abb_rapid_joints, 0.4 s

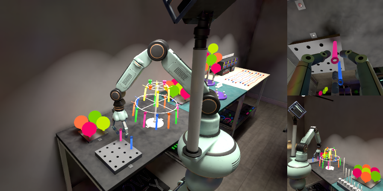R joints -32 38 105 4 39 160, 372 275 882, -14 3 -99, -65 -76 7, 52, tips 0 -21 148, 19 11 148, -52 30 147. Torso joints 305. Base. Camera -385 866 1579, 63 -65 -42, -70 -71 4
MoveAbsJ [-32.4,38.1,104.6,4.4,38.7,159.6], vmax, fine, tool0;
g_MoveTo 52.5;
Set_thumb [0.0,-21.5,147.6];
Set_index [18.5,11.1,147.7];
Set_middle [-51.5,30.0,146.7];
Set_torso [305.4];
Set_base [0.0,0.0,0.0];

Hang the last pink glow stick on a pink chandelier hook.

g_MoveTo 43.6;
Set_thumb [0.0,-13.7,146.5];
Set_index [12.8,7.4,146.8];
Set_middle [-51.8,30.2,146.7];
Set_base [-0.1,0.0,0.0];
